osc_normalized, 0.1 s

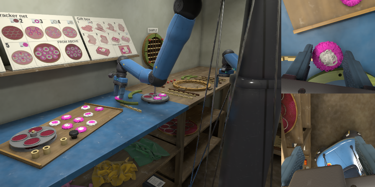R 572 -187 857, 0 0 -100, -42 -91 0, 94. L 428 558 842, -11 16 -98, 78 63 2, 55. Base. Camera -789 405 1233, 95 1 -30, 0 -100 -1

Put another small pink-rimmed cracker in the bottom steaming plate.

[0.000, 0.000, 0.000, 0.000, 0.000, 0.000, -1.00, 0.122, -0.064, 0.029, 0.006, -0.022, 0.013, -0.11, 0.000, 0.000, 0.000]
